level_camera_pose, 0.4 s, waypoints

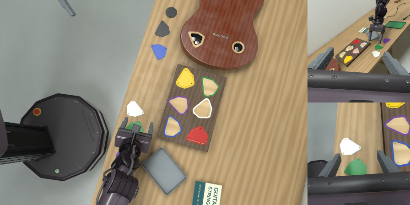R -51 914 64, 13 77 62, 98 0 -21, 81. L -186 665 395, 55 29 -78, -81 39 -43, 110. Camera 993, 0 99 15, 100 0 0
R487728266513577562598500479081 L453666349555529422419539457110

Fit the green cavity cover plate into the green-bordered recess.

R481740260517575564596500474081 L453666349555529422419540457110
